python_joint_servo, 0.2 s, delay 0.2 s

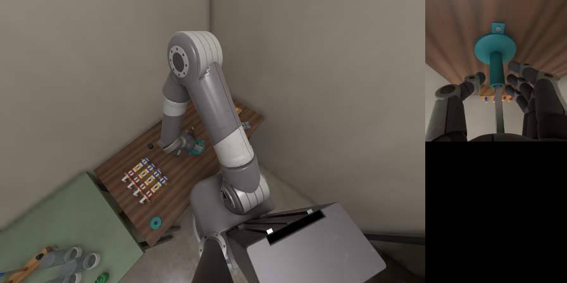R joints -7 39 27 134 -103 59 66, 465 74 89, 34 -45 -82, 86 51 8, 46, tips 0 -35 176, 30 33 178, 0 34 178, -30 33 178. Torso joints 756. Base. Camera 3 133 869, 47 -18 -86, -36 -93 0
arm.servo_j([-0.126, 0.679, 0.469, 2.338, -1.806, 1.030, 1.144])
arm.gripper.move(0.046)
arm.move_thumb(0.000, -0.035, 0.176)
arm.move_index(0.030, 0.033, 0.178)
arm.move_middle(0.000, 0.034, 0.178)
arm.move_ring(-0.030, 0.033, 0.178)
torso.move(0.756)
base.move(0.000, 0.000, 0.000)

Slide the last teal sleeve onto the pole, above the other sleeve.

arm.servo_j([-0.158, 0.608, 0.534, 2.343, -1.684, 1.072, 1.074])
arm.gripper.move(0.050)
arm.move_thumb(0.000, -0.037, 0.176)
arm.move_index(0.030, 0.036, 0.178)
arm.move_middle(0.000, 0.036, 0.178)
arm.move_ring(-0.030, 0.036, 0.178)
